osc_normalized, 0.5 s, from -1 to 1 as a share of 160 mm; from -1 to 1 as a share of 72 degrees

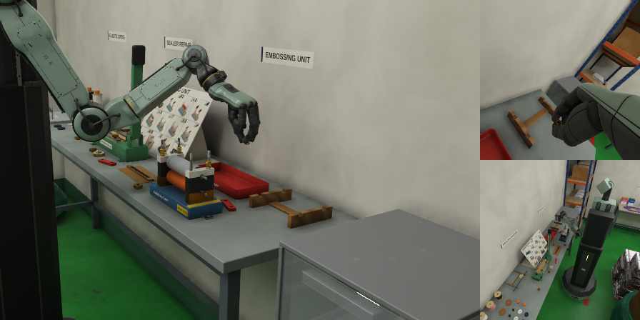R 364 553 209, 12 12 -99, 93 34 15, 2, tips 19 46 148, 32 69 150, 7 64 149, -13 52 67. Base. Camera 1542 -279 534, -79 55 -26, 56 83 3

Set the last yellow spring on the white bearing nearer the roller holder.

[-0.044, -0.680, 0.103, -0.038, 0.025, -0.044, 1.00, 0.006, 0.008, 0.001, 0.000, 0.000, 0.000, 0.000, 0.000, 0.000, 0.000, 0.000, 0.000, 0.000, 0.000, 0.000]
